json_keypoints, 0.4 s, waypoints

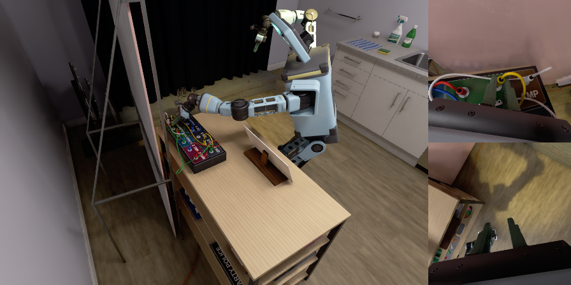R 443 -370 360, 25 0 -97, 1 -100 1, 33. L 775 402 125, 59 35 -73, 49 -87 -1, 13. Base. Camera 92 1524 1086, 26 -70 -66, -94 -34 0
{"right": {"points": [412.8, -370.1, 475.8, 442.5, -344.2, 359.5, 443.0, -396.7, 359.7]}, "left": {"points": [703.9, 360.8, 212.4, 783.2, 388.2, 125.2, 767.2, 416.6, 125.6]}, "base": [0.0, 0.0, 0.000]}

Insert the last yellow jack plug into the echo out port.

{"right": {"points": [412.9, -370.2, 475.8, 442.6, -344.3, 359.5, 443.1, -396.8, 359.8]}, "left": {"points": [704.1, 360.0, 202.6, 780.6, 392.7, 115.5, 770.6, 410.5, 115.8]}, "base": [-0.2, 0.2, 0.000]}
